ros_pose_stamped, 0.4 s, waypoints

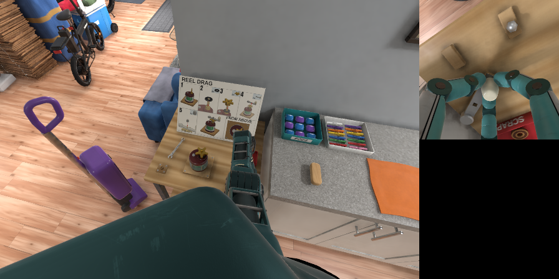R 340 342 25, 0 1 -100, 14 99 1, 14, tips 0 -14 152, 14 8 152, -14 8 152. Base. Head 66 54. Camera 60 67 849, 24 54 -81, 91 -41 0
pose: {position: {x: 0.3404, y: 0.3418, z: 0.0255}, orientation: {x: -0.068, y: -0.998, z: -0.004, w: 0.001}}
gripper: {position: 0.0136}
thumb: {thumb_x: 0.0000, thumb_y: -0.0139, thumb_z: 0.1520}
index: {index_x: 0.0136, index_y: 0.0079, index_z: 0.1522}
middle: {middle_x: -0.0136, middle_y: 0.0078, middle_z: 0.1524}
base: {forward: 0.0000, left: 0.0000, turn_left: 0.000}
head: {pan: 1.150, tilt: 0.942}

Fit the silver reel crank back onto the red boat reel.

pose: {position: {x: 0.3404, y: 0.3420, z: 0.0446}, orientation: {x: -0.068, y: -0.998, z: -0.004, w: 0.001}}
gripper: {position: 0.0001}
thumb: {thumb_x: 0.0000, thumb_y: -0.0008, thumb_z: 0.1451}
index: {index_x: -0.0022, index_y: -0.0015, index_z: 0.1430}
middle: {middle_x: 0.0026, middle_y: -0.0017, middle_z: 0.1429}
